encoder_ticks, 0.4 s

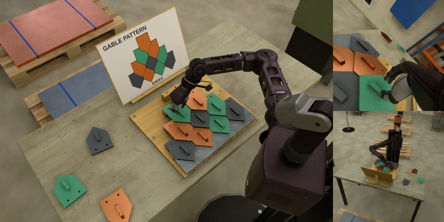R joints 58 75 -63 108 102 -56 -38, 446 -259 89, 4 0 -100, 48 88 2, 23, tips 13 21 104, 20 57 105, 6 57 105, -9 34 55, -18 33 49. Torso joints 627. Base. Camera 234 417 1055, 22 -54 -81, -94 -35 -2
2711,2906,1336,3272,3210,1409,1613,23,13,21,104,20,57,105,6,57,105,-9,34,55,-18,33,49,627,0,0,2048

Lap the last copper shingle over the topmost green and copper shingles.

2801,2773,1291,3338,3058,1379,1873,25,13,21,104,20,58,105,6,58,105,-9,34,55,-18,33,50,625,0,0,2048
